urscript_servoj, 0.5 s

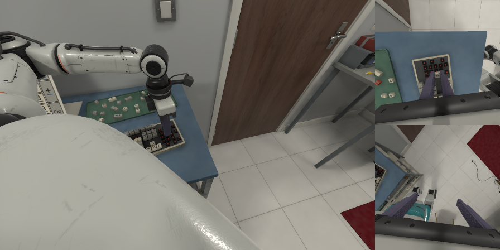R joints 161 40 -116 100 -36 106 -125, 314 -200 1265, 0 0 -100, 0 -100 0, 128. L joints 83 81 -87 127 87 -87 20, 339 341 914, 0 0 -100, -44 -90 0, 17. Torso joints 372. Base. Head 41 49. Camera 129 52 1338, 50 44 -75, 66 -75 0
servoj([2.8014, 0.6987, -2.0241, 1.7447, -0.6284, 1.8422, -2.1820]) # right
rq_move(0) # right
servoj([1.4456, 1.4092, -1.5246, 2.2175, 1.5105, -1.5242, 0.3565]) # left
rq_move(220) # left
set_torso([0.372])
set_base([0.000, 0.000, 0.0000])
set_head([0.7197, 0.8495])

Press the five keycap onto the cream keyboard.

servoj([1.4377, 1.4140, -1.5282, 2.2125, 1.4949, -1.5122, 0.3651]) # left
rq_move(237) # left
set_base([0.000, 0.000, -0.0001])
